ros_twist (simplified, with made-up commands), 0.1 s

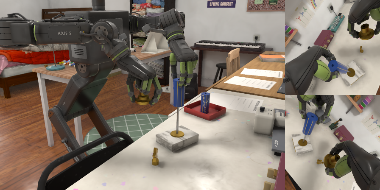R 530 -338 961, 0 1 -100, 93 37 0, 43, tips 15 16 124, 23 74 125, 6 73 126, -10 43 56, -22 42 50. L 562 -175 984, -2 -1 -100, -86 50 1, 32, tips 16 -22 125, 24 -68 126, 7 -69 125, -10 -43 56, -22 -42 51. Base. Camera 944 -902 1211, -56 76 -32, 81 59 -2

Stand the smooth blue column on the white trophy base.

right_twist: {linear: {x: 0.000, y: 0.000, z: 0.000}, angular: {x: 0.00, y: 0.00, z: 0.00}}
right_gripper: {position: 0.028}
right_thumb: {thumb_x: 0.000, thumb_y: 0.000, thumb_z: 0.000}
right_index: {index_x: 0.000, index_y: 0.000, index_z: 0.000}
right_middle: {middle_x: 0.000, middle_y: 0.000, middle_z: 0.000}
right_ring: {ring_x: 0.000, ring_y: 0.000, ring_z: 0.000}
right_little: {little_x: 0.000, little_y: 0.000, little_z: 0.000}
left_twist: {linear: {x: -0.005, y: 0.002, z: -0.199}, angular: {x: 0.00, y: 0.00, z: 0.00}}
left_gripper: {position: 0.017}
left_thumb: {thumb_x: 0.000, thumb_y: 0.000, thumb_z: 0.000}
left_index: {index_x: 0.000, index_y: 0.000, index_z: 0.000}
left_middle: {middle_x: 0.000, middle_y: 0.000, middle_z: 0.000}
left_ring: {ring_x: 0.000, ring_y: 0.000, ring_z: 0.000}
left_little: {little_x: 0.000, little_y: 0.000, little_z: 0.000}
cmd_vel: {linear: {x: 0.000, y: 0.000}, angular: {z: 0.00}}
